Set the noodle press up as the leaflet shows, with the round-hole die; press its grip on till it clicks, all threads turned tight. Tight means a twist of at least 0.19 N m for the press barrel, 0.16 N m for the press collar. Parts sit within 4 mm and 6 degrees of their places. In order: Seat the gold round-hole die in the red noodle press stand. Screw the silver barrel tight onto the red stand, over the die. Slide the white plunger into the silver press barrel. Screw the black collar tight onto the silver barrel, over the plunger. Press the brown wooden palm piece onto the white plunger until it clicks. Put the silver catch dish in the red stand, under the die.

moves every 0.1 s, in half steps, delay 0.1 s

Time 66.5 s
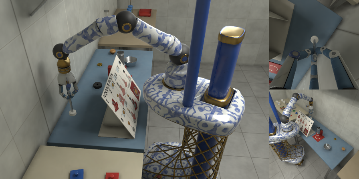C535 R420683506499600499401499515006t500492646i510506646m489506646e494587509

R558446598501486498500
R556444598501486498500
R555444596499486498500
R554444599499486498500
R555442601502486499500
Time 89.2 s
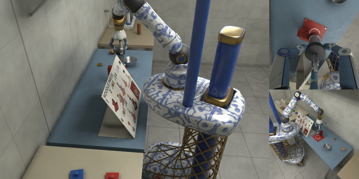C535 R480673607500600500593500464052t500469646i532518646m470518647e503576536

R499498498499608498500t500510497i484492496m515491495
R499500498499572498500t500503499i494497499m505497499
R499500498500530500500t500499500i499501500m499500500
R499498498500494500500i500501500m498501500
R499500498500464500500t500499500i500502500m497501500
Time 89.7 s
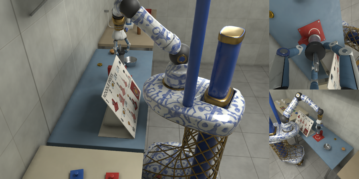C535 R480673607500600500553500415056t500467646i534518647m470519647e497582533

R499500498500428500500t500498500i501502500m497501500
R502500499500398500500t500493500i504502500m495503500
R501498502501384502500t500491500i506503500m495502500
R500498500499382502500t500494500i504502500e527478521
R500498500498382501500i501500500
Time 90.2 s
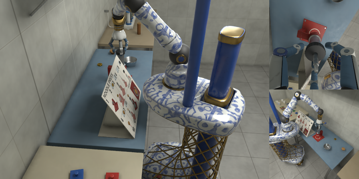C535 R480673607500600500598500480069t500459646i538522647m464521647e503576536

R501500502500384500500i498499500
R502500501500384500500
R502500499501382502500
R500500500498382501500
R501498502498382501500
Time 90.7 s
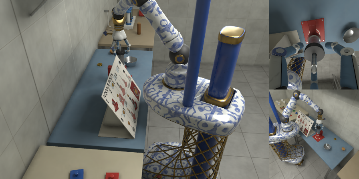C535 R480673606500600500561500579069t500458646i537521647m463521647e510571542

R500498500500384500500
R502500499501382502500
R500500500498384501500
R501500502498384501500
R500500500498384501500
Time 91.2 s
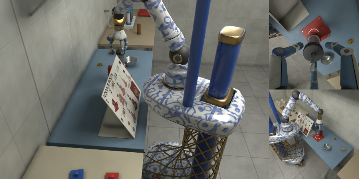C535 R480673607500600500458500591069t500458646i537521647m463521647e517569548

R502498499500382500500
R500498500500382500500e514496513
R500500500498384501500
R500500500498382501500
R501500502501382502500
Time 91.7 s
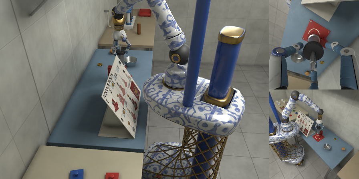C535 R480673606500600500400500503069t500458646i537521647m463521647e522567553

R501500502501384502500
R502500499500382500500
R502500499500384500500
R500500500498384501500
R500498500498384501500
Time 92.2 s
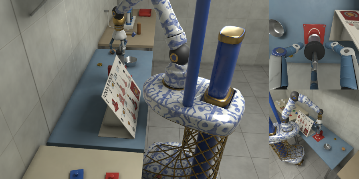C535 R480673607500600500452500412069t500458646i537521647m463521647e527567557

R500500500500382500500t500503500i497499500m503498500
R500500500501382502500t500505500i495497500m505497500e512500511
R500500500500388500500
R500498500500418500500t500505500i495497500m505497500
R502498501500454500500t500505500i499499500m505497500
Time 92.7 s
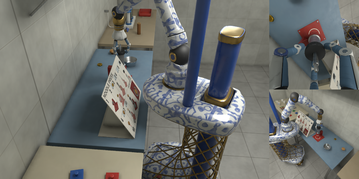C535 R480673606501600500553500415060t500462647i533519647m467519647e531567561

R502500499500480500500t500505500m505497500
R500500500t500505500m501501499
Rt500502500i495497499m505499499
Rt500507497i488493496m512494496
R500500500500508500500t500513495i481489493m520489492
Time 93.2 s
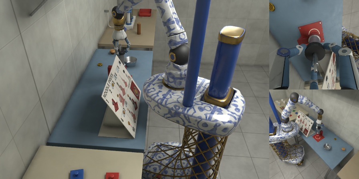C535 R480673607500600500565500424055t500467647i532518647m468517647e532567562

R500500500500548500500t500520492i473485488m529485487
R500500500500594500500t500521492i472485488m529484487
R500498500500614500500
R500498500500618500500i471486487
R499500498502620499500
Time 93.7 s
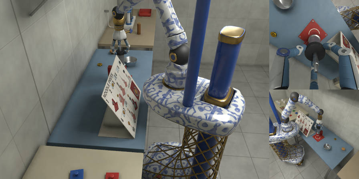C535 R480673607500600500502500400052t500468646i532516646m470517646e530567560

R499498498502618499500i470487487
R498498499500618500500
R498500499500620500500
R496500499500618500500
R496498499500618500500
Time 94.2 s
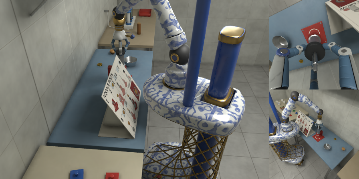C535 R480673607500600500411500454052t500468646i532516646m471516646e526567556

R496498499500616500500i470489488m527485488e477504478
R494500500500616500500
R494500500502618499500
R494500502502618499500
R494500502500618500500
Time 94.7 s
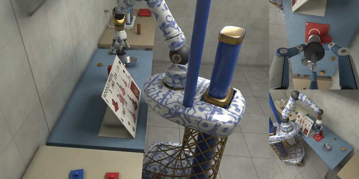C535 R480673606500600500419500559052t500467646i530516646m469514646e520568551

R494500502500618500500
R495498504502620499500
R495500504502618499500i473488489m530487487
R497500503500618500500
R497498503500616500500
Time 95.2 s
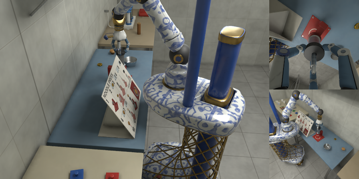C535 R480673606500600500516500599052t500467646i528517646m468514647e515569546

R497500503502618499500i475487488m531488486e470514476
R498500501502618499500
R498500501500618500500
R499498502500618500500
R498498501502618499500
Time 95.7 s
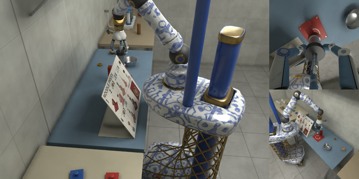C535 R480674606500600499596500529052t500469646i529518646m468516647e508573540

R498500501502614499500e467526474
R500498500500604500500i473485488
R500498500500590500500
R500498500500578500500i471487488m529483486
R499498498499568498500
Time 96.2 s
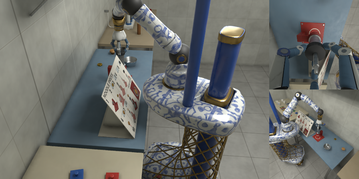C535 R480674607500600500579500438052t500469646i533516646m471519646e500579535

R499498498500558500500i468490488m526481487
R499498498500548500500i467492487m524481487
R502498499500530500500i464495487m521477487
Ri462499487m519474487
Ri461501487m518471487
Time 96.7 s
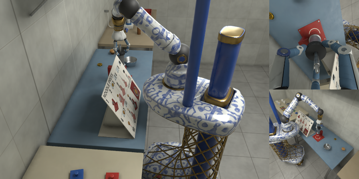C535 R479674607500600500549500413052t500469646i537510646m477523646e497582532

Ri460502486m518470486
Rt500515495i468499491m517478490
Rt500505498i490498498m506493498
Rt500499500i501500500m500501500
R502500499500506500500t500499500i501501500m499501500
R502500499500506500500t500499500i501502500m498501500
Rt500499500i501503500m498501500
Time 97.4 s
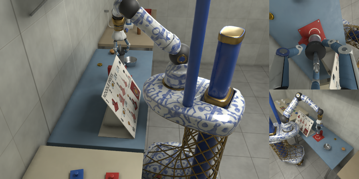C535 R479674607500600500548500412056t500466646i539510646m475524646e497582532

Rt500495500i503506500m493502500
Rt500491500i502509500m491500500
Ri500508500m491498500
Rt500496500i497505500m494497500
R500494500i496502500
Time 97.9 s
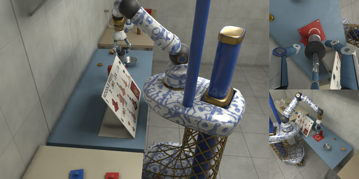C535 R480674606500600500547500412070t500458646i541519646m466524647e497582532

R500480500m499498500
R500462500
R500434500
R500416500
R502414499
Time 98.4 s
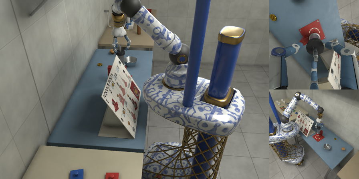C535 R480665607500600500547500411070t500457646i537521646m463521647e499579531

R502424499
R500448500e507492496
R500468500
hold
R500496500
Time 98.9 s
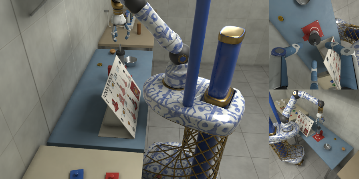C535 R480648607500600500547500412070t500457646i537521646m463521647e504575529

hold
hold
B501499500
B503493500
B507484500
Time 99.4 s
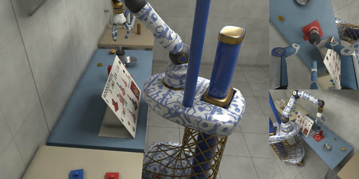C535 R480648607500600500547500412070t500457646i537521646m463521647e504575529

B512474499
B516465499
B520457499
B523450499
B525446499
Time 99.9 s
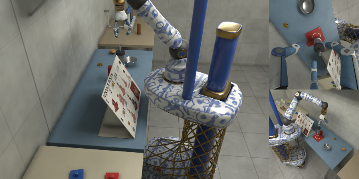C535 R482648623500600500546500411070t500457646i537521646m463521647e506575546

B527441499
B528440499
B528439499
B528441499
B526445499
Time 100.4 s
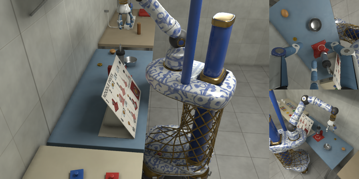C535 R486648659500600500546500411070t500457646i537521646m463521647e510575581

B523451499
B520456499
B516464499
B513473500
B508483500
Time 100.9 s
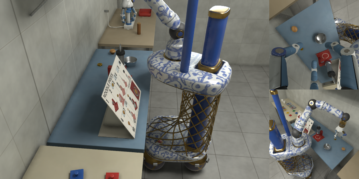C535 R490648687500600500546500411070t500457646i537521646m463521647e513575610

B504492500
hold
hold
R500500500
hold
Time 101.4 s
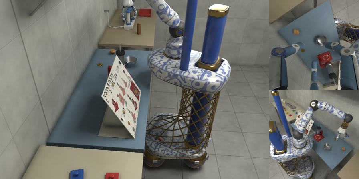C535 R490648692500600500546500411069t500457646i537521646m463521647e514575615

hold
hold
R495510504500484500500t500501500i498499500m502498500
R490522507500462500500t500506500i492496499m507495499
R481540514500432500500t500501500i499500500m500499500
R474554518500406500500m498501500
